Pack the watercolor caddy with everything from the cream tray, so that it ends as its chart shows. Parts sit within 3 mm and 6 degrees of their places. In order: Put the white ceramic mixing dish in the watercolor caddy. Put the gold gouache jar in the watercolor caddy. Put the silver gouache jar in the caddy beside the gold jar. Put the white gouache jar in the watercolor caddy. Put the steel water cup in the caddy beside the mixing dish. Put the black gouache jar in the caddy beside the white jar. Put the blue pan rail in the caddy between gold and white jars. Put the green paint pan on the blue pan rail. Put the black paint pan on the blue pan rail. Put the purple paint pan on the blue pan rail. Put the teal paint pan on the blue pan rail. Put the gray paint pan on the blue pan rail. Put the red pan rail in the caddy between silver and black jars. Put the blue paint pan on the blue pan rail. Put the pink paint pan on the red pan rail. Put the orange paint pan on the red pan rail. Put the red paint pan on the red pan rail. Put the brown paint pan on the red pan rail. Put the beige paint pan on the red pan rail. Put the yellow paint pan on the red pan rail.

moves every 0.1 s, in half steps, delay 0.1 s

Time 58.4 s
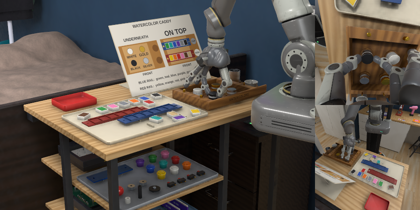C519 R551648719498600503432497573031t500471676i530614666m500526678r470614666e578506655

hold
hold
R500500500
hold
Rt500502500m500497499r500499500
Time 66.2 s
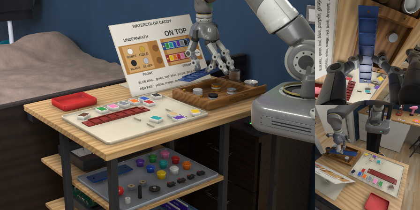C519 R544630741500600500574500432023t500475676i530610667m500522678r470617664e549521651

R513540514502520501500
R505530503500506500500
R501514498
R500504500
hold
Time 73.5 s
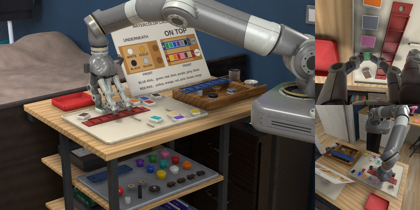C519 R450647694500600500566500425016t500478676i530615665m500517679r470616665e519554627

R542446519
R568456531
R589474541
R598486546
R601488545501502498500
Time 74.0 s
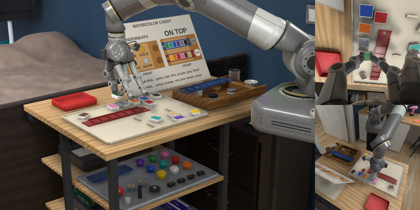C519 R469638702499600500566501425016t500478676i530614666m500517679r470615665e526540626

R601488545
R601488545
R600488547
R598488546498502499500
R598488546
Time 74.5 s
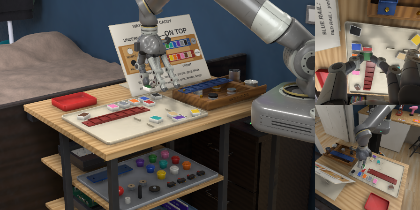C519 R497634715499600500565501424016t500478676i530614666m500517679r470615665e535529630

R600488547
R599490544
R597492543
R589500541501502498500
R576512536
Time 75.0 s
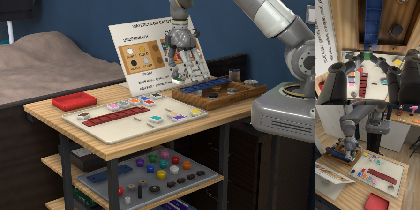C519 R524632727499600500564500424016t500478676i530614666m500517679r470615665e543522639

R546522521
R518524508
R503514502
R500504500
hold
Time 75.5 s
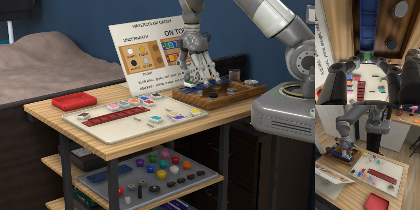C519 R531637730500600500564500423016t500478676i530614666m500517679r470615665e543523642

hold
R499504497
R499506497500498500500
R500508500
R500510500
R500512500
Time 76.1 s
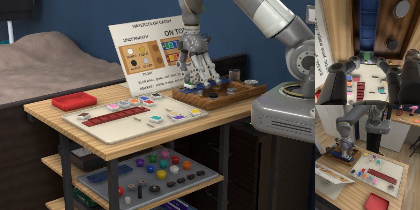C519 R531638729500600500565500424016t500478676i530614666m500517679r470615665e542524642

R500510500
hold
hold
hold
Rm500496498r500505496
R500498500t500500499m500500499
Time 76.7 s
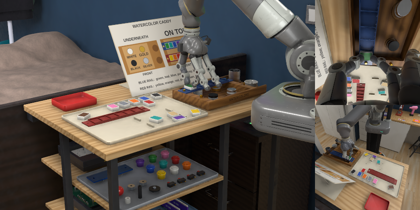C519 R531640729500600500565500424016t500478676i530614666m500518679r470616665e542525643

R500496500t500498499i500505496m500504499r500505496
R500494500t500497500m500505500r500505496
R500482500r500505496
R494472499500502500500i500505496r500505496
R462474502500508500500i500505496
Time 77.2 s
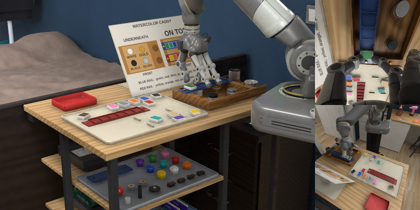C519 R531637729500600500565500424022t500476676i530617664m500522678r470622659e542524642

R428486506500514500500i500505496
R406508509500520500500i500505495
R399528508500522500500i500504496r500502498
R404540508500520500500i500504496
R414544507500518500500
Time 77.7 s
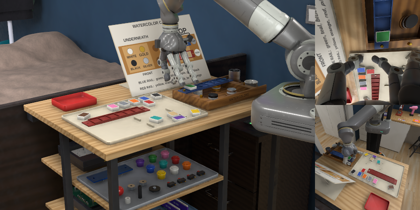C519 R506639731501600500550500413023t500476676i530620661m500522678r470623659e531536642

R442540505501514503500
R471532502501506503500r500503497
R492516502
hold
hold
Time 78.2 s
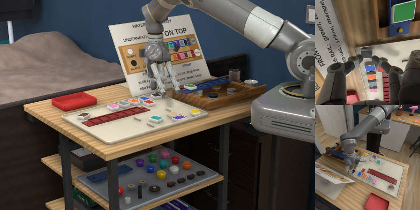C519 R498646732500600500544500410023t500476676i530621660m500522678r470622659e527544644

Ri500505496
R500502500
R500508500
R500514500i500501499
R500516500
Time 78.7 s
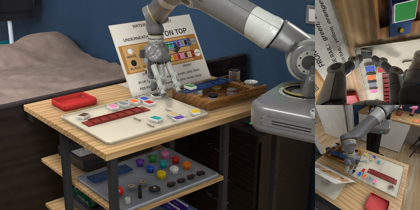C519 R498647732500600500544500410023t500476676i530625657m500522678r470622659e527544644

R500514500
R500508500
hold
hold
Rt500504500m500495500r500502498
Rt500505500
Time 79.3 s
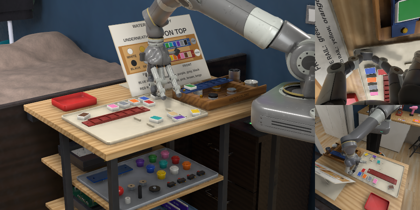C519 R498650732500600500544500410023t500476676i530625657m500522678r470622659e526545644

Rt500505500m500495500
Rt500505500m500494500r500503497
Rt500501499m500498499
Rt500503499i500497503m500495498r500501499
R500500500i500495504r500499500
R500490500i500495505r500499501
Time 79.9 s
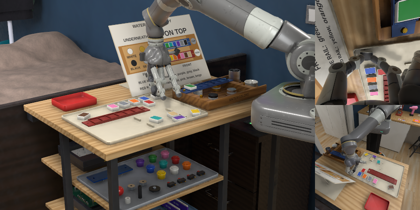C519 R498650732500600500544500410016t500479676i530624658m500519679r470620661e526545644

R500474500
R500448500i500495504r500501499
R508430502
R540434515500498500500
R573452529500494500500i500497502r500498501
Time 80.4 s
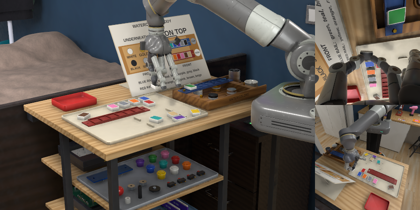C519 R499637733500600500545501411016t500479676i530617664m500518678r470618663e529540643

R596476537498490499500r500497502
R600492538498488499500i500497502r500496503
R602498539500490500500
R602498539500490500500
R602500539500490500500
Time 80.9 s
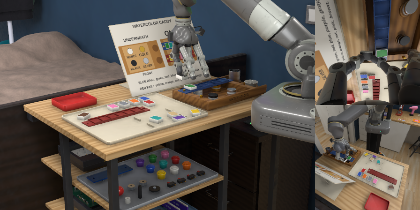C519 R529633744499600500554500416016t500479676i530613666m500518678r470614666e540530651

R601500540501490498500
R602500539501490498500
R600500538500488500500
R592504536500490500500
R577512529501492498500
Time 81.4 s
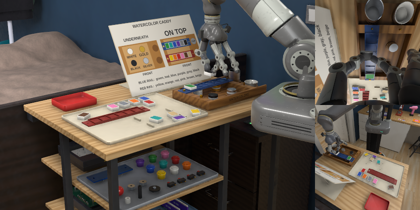C519 R554633753499600500562500421016t500479676i530613666m500518678r470614666e548526661

R546518516
R521520507
R507512504
R502502501500500500500
R500498500
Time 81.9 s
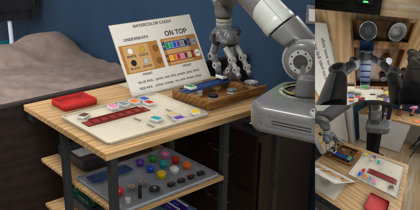C519 R563637757500600500564500423016t500479676i530613666m500518678r470614666e551528667

hold
hold
R500504500
R500508500500498500500
R500510500
R500508500
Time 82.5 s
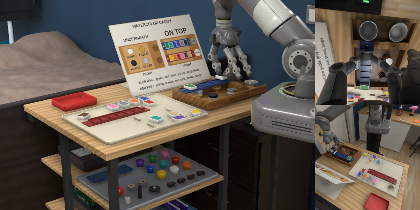C519 R563638757500600500565500424016t500479676i530613666m500518678r470614666e551528668

R501510498
R501510498
R500506500
hold
hold
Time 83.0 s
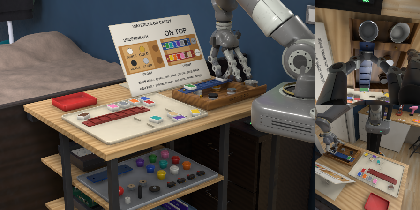C519 R563640757500600500565500424016t500479676i530613666m500518678r470613666e551529668

Rt500503499r500499500
R500498500t500500499i500503498m500499499r500502498
R500496500t500495499i500508494m500505499r500508494
R498494499t500492500i500511491m500509500r500511492
R497482494500498500500t500492500m500509500r500509493
R494470485500494500500
R480472461500482500500
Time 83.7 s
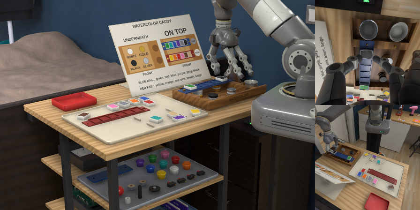C519 R563637756500600500566500425030t500472676i530623658m500526678r470624658e551528667

R466480438498470499500
R460490425499464497500
R460500420501462498500
R460504420498462499500
R459502422498462499500
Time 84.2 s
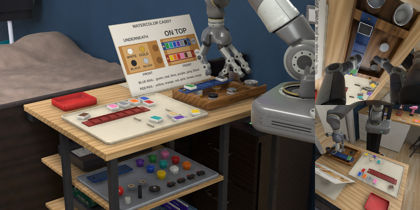C519 R553634737500600501585500448033t500471676i530624657m500527678r470624658e554518652

R459504422498462499500
R460504420498464499500
R460504420498464499500
R459504422498462499500
R459502422499462497500
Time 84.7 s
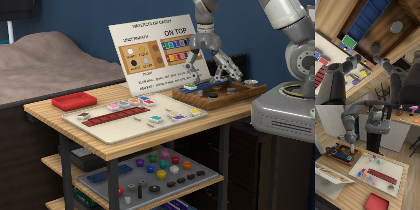C519 R542635715501600500598499482034t500471676i530624657m500528678r470624658e560510638

R459502422499464497500
R460504420498464499500
R459504422498462499500
R459504422500462500500
R458504419500462500500
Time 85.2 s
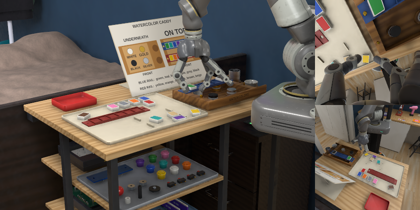C519 R529636691502600501597497522034t500471676i530624657m500528678r470624658e567504626

R460504420498464499500
R461508423498464499500
R462524428500466500500
R466538438500470500500
R482544462498482499500
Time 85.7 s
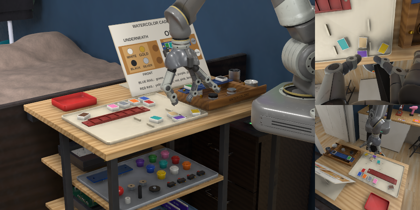C519 R519640673503600502586497551034t500471676i530624657m500528678r470624658e569503621

R495538488
R502520501
R501506503
R500500500
hold
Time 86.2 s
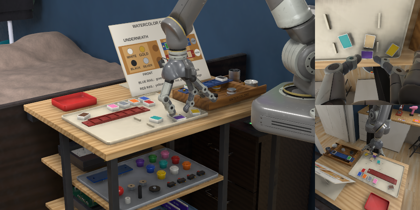C519 R517647670503600502583497555034t500471676i530624657m500528678r470624658e563506620

Rt500495500m500504500
R500502500t500494500m500506500
R500506500
R500512500
R500516500
R500518500
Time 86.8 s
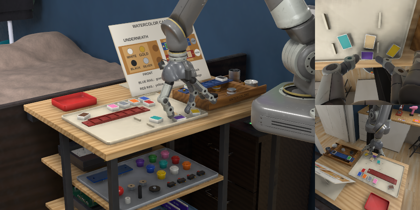C519 R517649670503600502583497555045t500465676i530624657m500533678r470624658e562507620

R502516501
R502512501
R500508500
hold
hold
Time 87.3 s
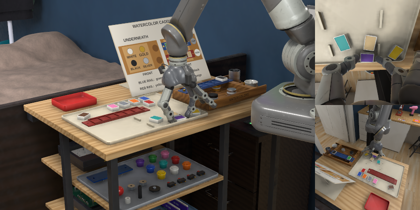C519 R517652670503600502583497555045t500465676i530624657m500533678r470624658e559508621

hold
Rt500505500m500495500
hold
Rt500505500
Rt500505500m500495500
Rt500501500m500499500
Rt500502499i500497503m500496499r500498501
R500492500i500494505r500497503
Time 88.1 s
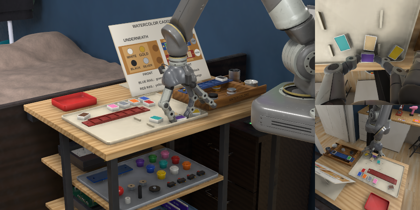C519 R517652670503600502583497555037t500469676i530624657m500529678r470624658e559508621

R500480500t500503499i500493506m500495499r500496503
R503460504500496500500i500494505r500498501
R505436512500492500500i500494504
R514434537500478500500
R529454571500456500500
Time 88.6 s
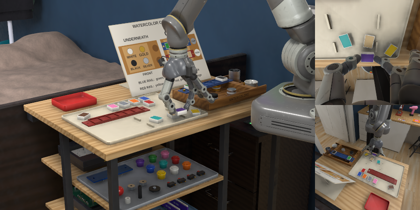C519 R518641672502600502580497560036t500469676i530615665m500528678r470614666e569503622

R540476593501442498500
R542486601501438498500
R542490601500438500500
R542492601500438500500
R544490602500436500500
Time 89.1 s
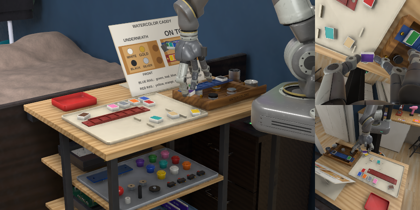C519 R529635698501600503536497593036t500469676i530614665m500528678r470613667e572503635

R542490601500436500500
R542490601501438498500
R542490601503438499500
R543492600502438501500
R542492601502436501500
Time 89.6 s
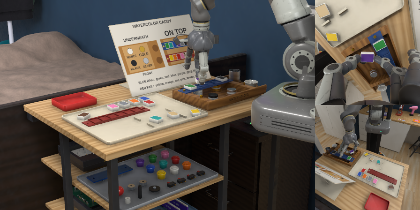C519 R540633723500600503482497598036t500469676i530614665m500529678r470613667e572506648

R539502595500442500500
R533522580500450500500
R523534554502466501500
R511532522502486501500
R501522503
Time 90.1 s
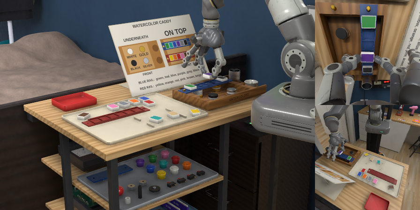C519 R549636746498600502437498578036t500469676i530614665m500529678r470613667e573513665

hold
hold
hold
hold
R500504500
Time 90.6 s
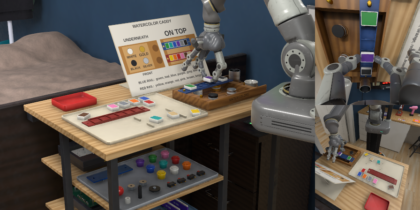C519 R550639747498600502436497577036t500469676i530614665m500529678r470613667e572514666

R503508499
R503510499
R500510500
R500510500
R500510500
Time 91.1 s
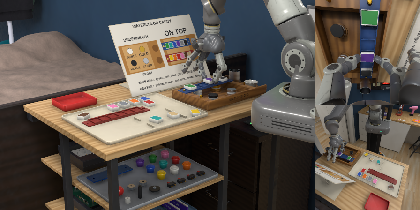C519 R550641747498600502436497577036t500469676i530614665m500529678r470613667e572515668

hold
hold
hold
hold
Rt500502500m500498500r500503498
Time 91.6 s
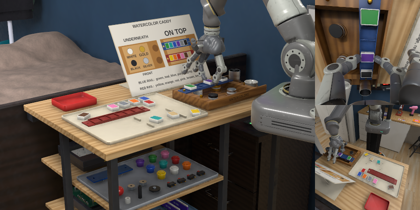C519 R550642747498600502436497577036t500469676i530614665m500529678r470613667e572515668

R500498500t500499500m500499500r500501500
R500496500t500498500m500502500
R500494500t500497500m500503500
R500488500t500496500m500504500r500498501
R497478496t500497500i500504497r500504497
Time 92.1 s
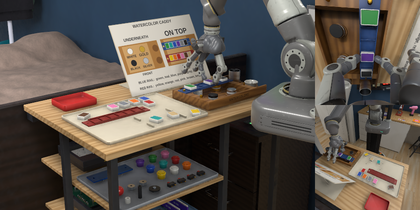C519 R550641747498600502436497577040t500467676i530614665m500531678r470613666e572514667

R489464482500498500500i500507495r500508494
R478456465500496500500i500508494r500510492
R461470442500496500500i500507495r500508494
R446490420500494500500i500505496r500504496
R439500409498492499500
